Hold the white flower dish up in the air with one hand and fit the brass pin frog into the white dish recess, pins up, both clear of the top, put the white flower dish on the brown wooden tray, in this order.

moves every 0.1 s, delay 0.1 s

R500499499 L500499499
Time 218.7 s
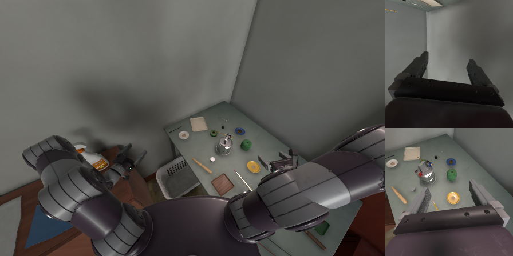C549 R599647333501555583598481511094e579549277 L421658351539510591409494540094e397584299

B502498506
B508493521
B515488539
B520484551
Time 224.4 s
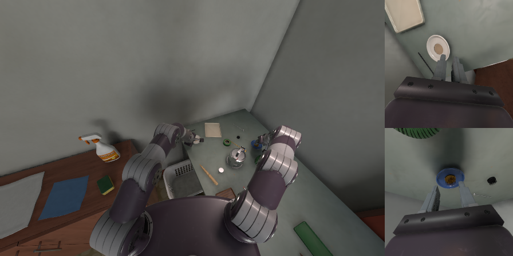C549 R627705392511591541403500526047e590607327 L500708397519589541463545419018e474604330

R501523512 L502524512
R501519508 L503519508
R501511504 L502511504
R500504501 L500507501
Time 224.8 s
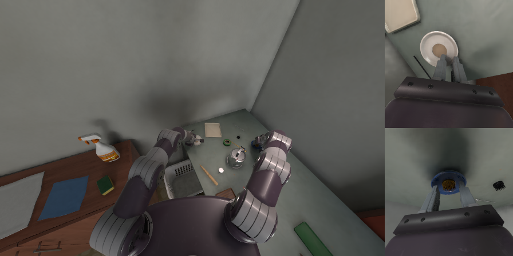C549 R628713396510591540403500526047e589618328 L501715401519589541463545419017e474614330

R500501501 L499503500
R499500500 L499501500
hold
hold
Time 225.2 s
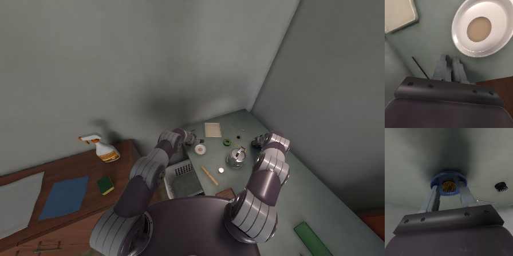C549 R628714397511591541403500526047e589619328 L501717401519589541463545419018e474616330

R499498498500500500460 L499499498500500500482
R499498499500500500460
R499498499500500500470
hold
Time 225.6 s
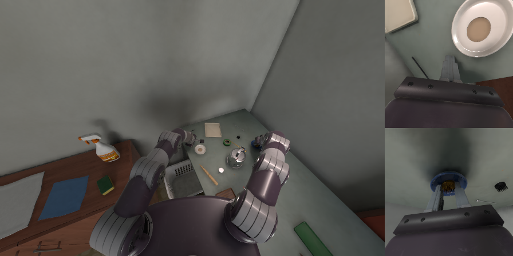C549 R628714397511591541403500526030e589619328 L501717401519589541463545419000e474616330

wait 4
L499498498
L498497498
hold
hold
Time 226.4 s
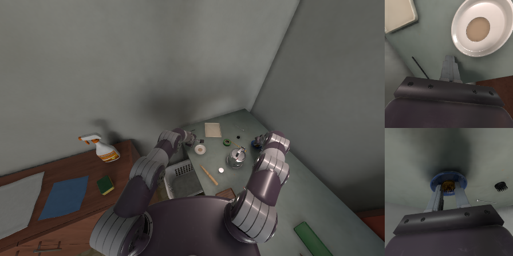C549 R628714397511591541403500526030e589619328 L501716401519589541463545419000e474615330

hold
L498490495500501500500
L498481491500504500518
L498476482500508500500
L499476472500510499500
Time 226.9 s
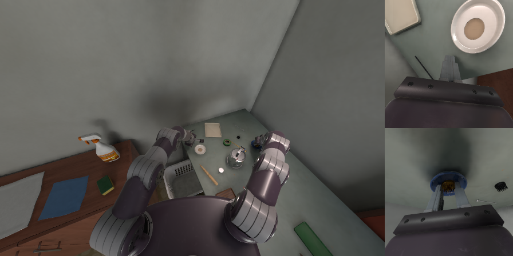C549 R628714396511591540403500526030e589619328 L501710397521589540458545421018e473607329

L501481462500512499500
L502488456500514500500
L503495458499513500500
L503498464499511500500
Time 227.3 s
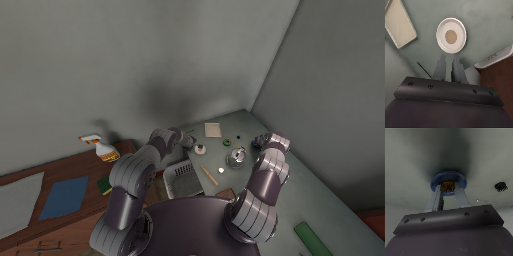C549 R628714397510591541403500526030e589619328 L502705382528589536445546430018e470600318

R499499499 L502500474499508500500
L501500481499505500500
L500501489
L499500496500501500500
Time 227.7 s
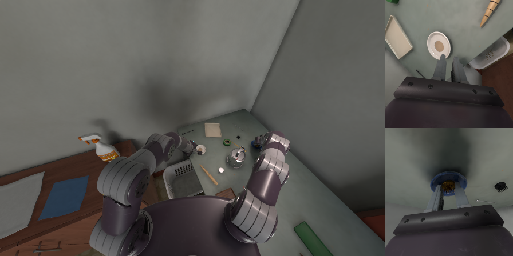C549 R628714397511591541403500526030e589619328 L503705374531589533440545435018e470599313

L499499499
hold
L500501499
L503507502
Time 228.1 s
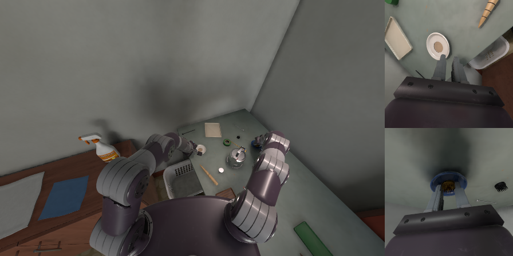C549 R628714397511591541403500526030e589619328 L503705374531589533439545435018e470600313

L506514505
L507520507
L508522508
L506517506
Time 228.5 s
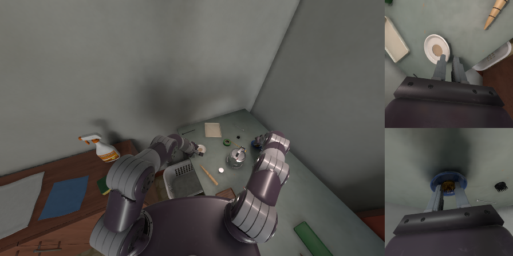C549 R628714397511591541403500526030e589619328 L506713377531589533439545435018e472608317

L504511503
L502505501
hold
L499499500
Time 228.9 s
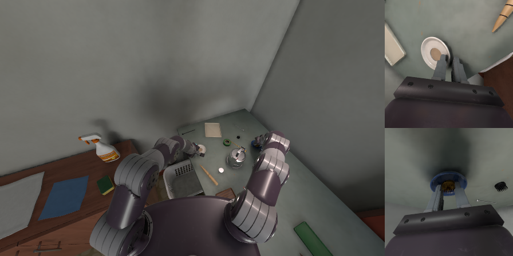C549 R628714397511591541403500526030e589619328 L507717378531589533439545435018e473611318

L499499500
hold
L499499499500500500482
hold
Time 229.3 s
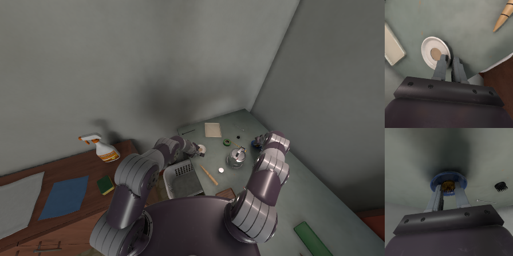C549 R628714397511591541403500526030e589619328 L507717378531589533439545435010e473611318

hold
hold
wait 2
R499490499500497500500 L499496498500501500500
R499480499500494500500 L499492498500502500500
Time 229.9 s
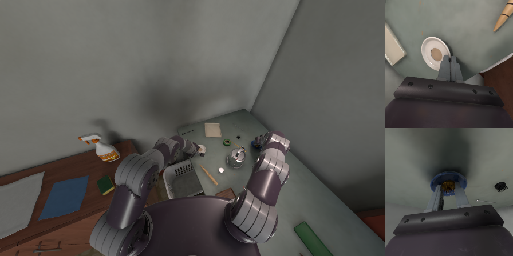C549 R628713397510591541403500524030e589618328 L507716378531589533439545435005e473611318

R498468498500492500500 L500487499500503499500
R496461497500489500500 L500485498500504499500
R492453496500486500500 L500481496500505500500
R486450493500483501500 L501480493500507500500
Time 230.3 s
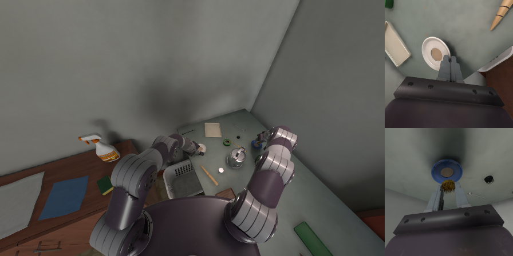C549 R626697396504591542400501509030e590605326 L508710377533589531435545439005e472606317

R479451488500481501500 L503480491500509500500
R471455484500479501500 L503482489500510499500
R464462480500479501500 L504484488500511499500
R459469476499479501500 L504487488500511500500
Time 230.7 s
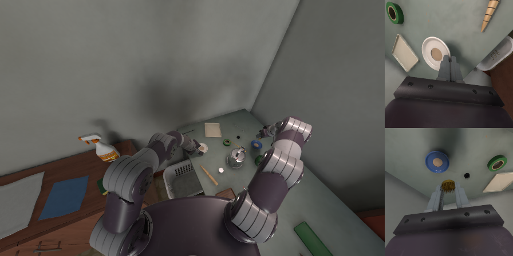C549 R616679390492590542402501480030e587585322 L509703374537589526427546449005e471600315

R455476474499480501500 L504488487500510500500
R453482473499482501500 L504489487500510500500
R452487471500483501500 L504489487500510499500
R452491470500483501500 L504490486500510499500
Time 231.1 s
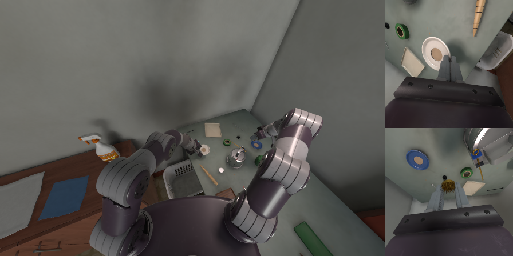C549 R597672379482591538411501455030e579572316 L511699369541589520420545460005e470596313

R452494470499484501500 L504491486500510500500
R451496471499485501500 L504492485500511500500
R451498471499485501500 L504492486500511500500
R451499471500485501500 L504492486500510500500
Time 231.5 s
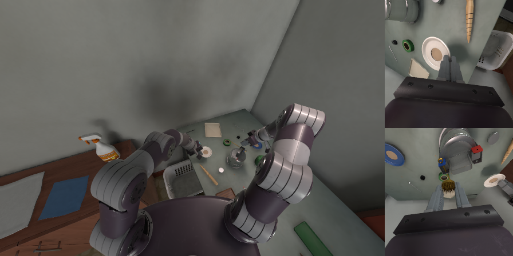C549 R577671367474591533423501437030e570564311 L513696363543589514415545473005e471593311

R451500471500486500500 L504493485500510499500
R451501472500486500500 L504493485500510499500
R451501472499485501500 L504493485500510500500
R451502473499484501500 L504494485499510500500
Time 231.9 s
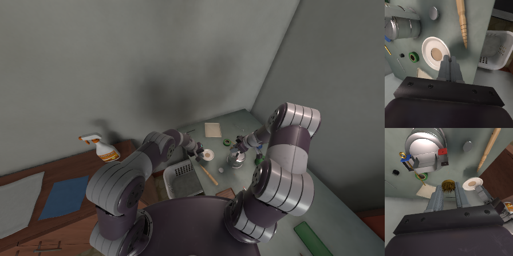C549 R557671356468591527437501422030e561560307 L516693357545589507412545486005e471591309

R451504476500484501500e479498498 L505494486500510499500
R452506479500485501500e479500502 L504494486500510499500
R458507485499487501500 L503495488500508500500
R467508492500489500500 L502496490500507500500
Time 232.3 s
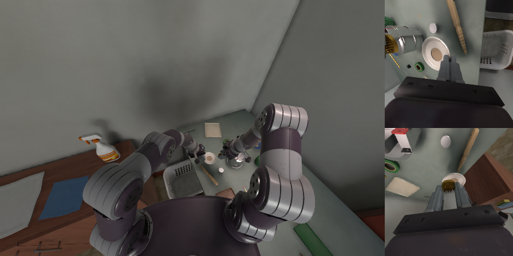C549 R538674348463591519455500411030e553560307 L518691352546589501411546499005e472590308

R477508498500492500500 L502497493500505500500
R485506501500495501500 L501497495500503500500
R492503501 L500498497
hold
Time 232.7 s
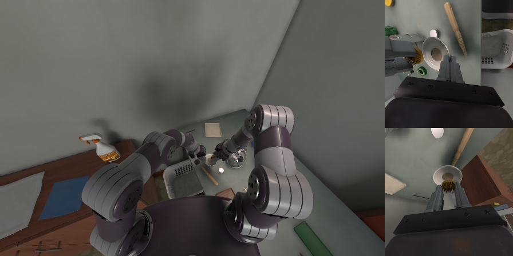C549 R531678348461591515463500407030e549563309 L518691350545589499411545503005e472589307

L500498498500500499500
L499498499
hold
hold
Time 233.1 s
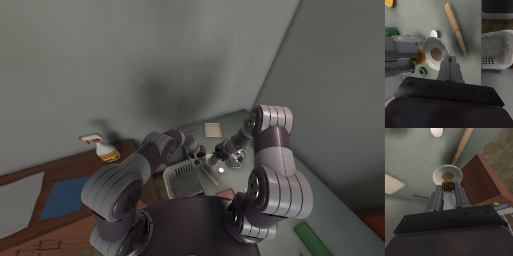C549 R531678348461591516463500407030e549563310 L518691350546589498411546503005e472589307

hold
L500499499
R500499499
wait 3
B498500496
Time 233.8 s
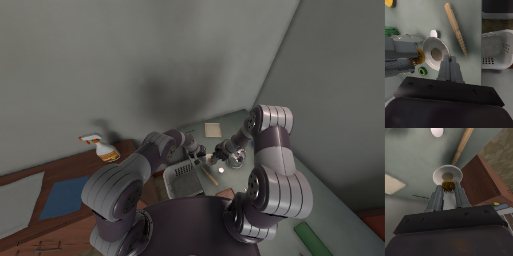C549 R531678348461591515463500407030e549563310 L518691350546589498411546503005e472589307

R499499499 B493500485
B486501470
B478502455
B472503443
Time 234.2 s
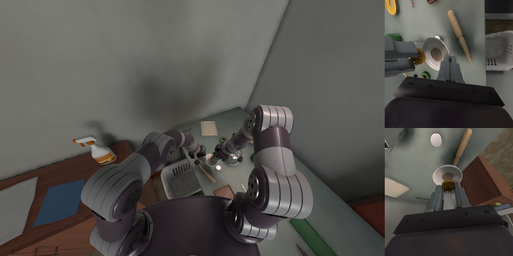C549 R531678347461591515463500407030e550563308 L519691349546589498411546503005e472589305

B468503434
L499499499 B466504429
B466504429
B468504433
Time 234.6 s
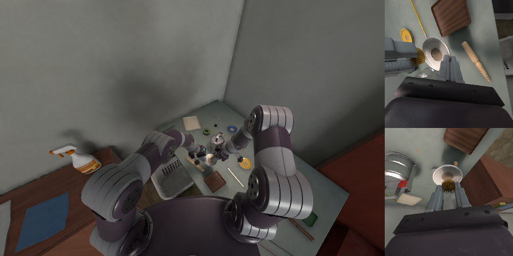C549 R531678348461591516463500407030e549563310 L518691350546589498411546503005e471589307

B471503441
B477502452
B484501467
B492500483
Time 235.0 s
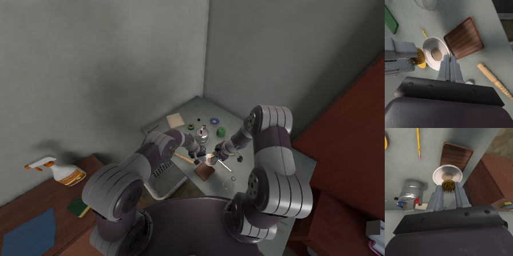C549 R531677349461591516463500407030e549563311 L518690351546589499411546503005e472589309

hold
hold
hold
hold
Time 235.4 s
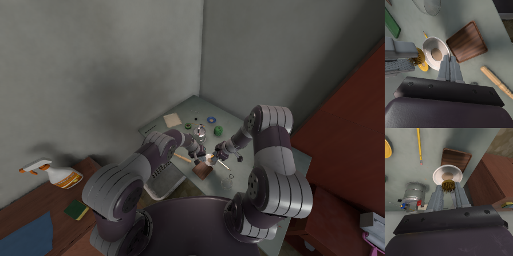C549 R531678348461591515463500407030e549563309 L518691350546589498411546503005e472589307

hold
hold
hold
hold
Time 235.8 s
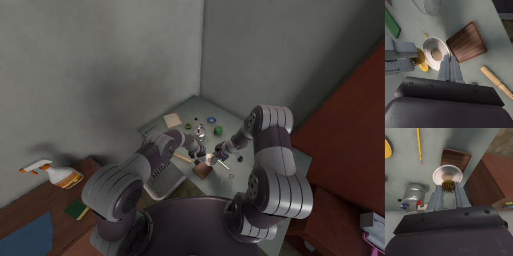C549 R531678348461591516463500407030e549563310 L518691350546589498411546503005e472589307

R497503500
R495507501
R493511502501500501500
R492514503
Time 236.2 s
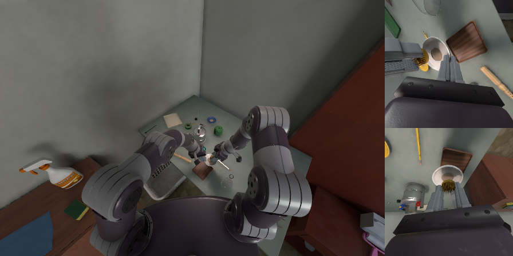C549 R529681349461591516463500407030e549566311 L518691350546589498411546503005e472589307

R493513502
R496510501
R498507499
R499504499
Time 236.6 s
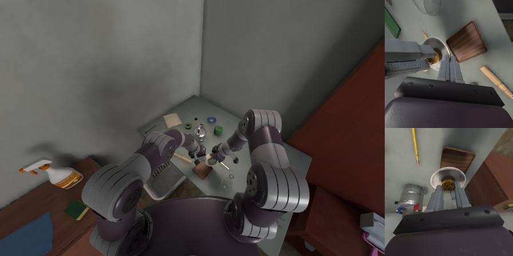C549 R527686350460590516463500407030e548570313 L518691350546589498411546503005e472589307

R500501499
hold
hold
R499499499
hold
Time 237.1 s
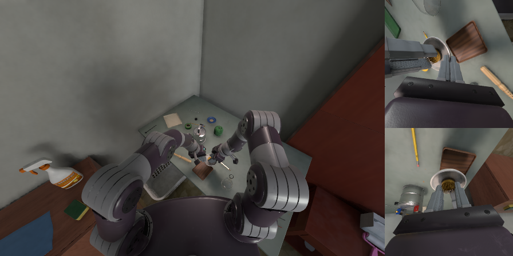C549 R528687350460590516463500407030e548571314 L518691350546589498411546503005e472589307

R499501499
R499503498
R499503498
R499502499
R499502500
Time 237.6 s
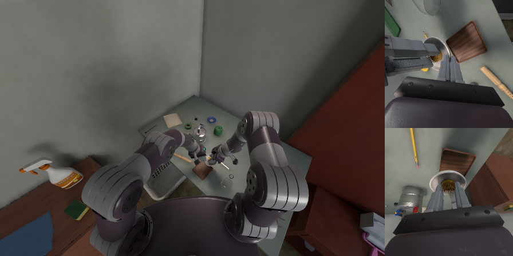C549 R527688350460590516463500407030e548572314 L518691350546589498411546503005e472589307

R499502499
hold
hold
hold
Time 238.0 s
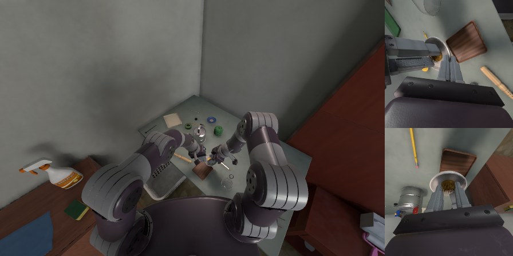C549 R527689350460590516463500407030e548573314 L518691350546589498411546503005e472589307

hold
R499499499500500501510
hold
R500499499500500500500
hold
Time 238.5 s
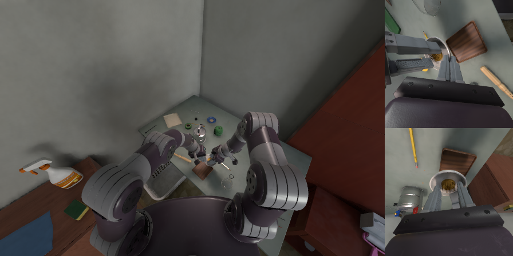C549 R527689350460590516463500407040e548573314 L518691350546589498411546503005e472589307

R500498499
R502491498
R506482496
R513474495500503500500
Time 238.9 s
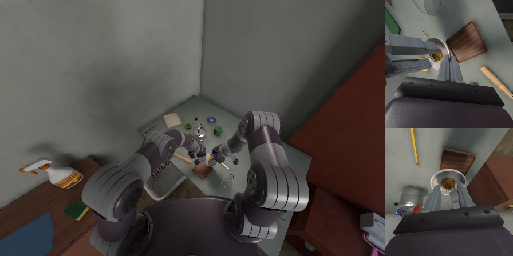C549 R529685349460590516463500407040e549570313 L518691350546589498411546503005e472589307

R519471494500506500500 L499498498
R528475495500510500500 L494499495500499499500
R534481495500514500514 L489501492500499498500
R536487495499517500500 L483506489500498497500
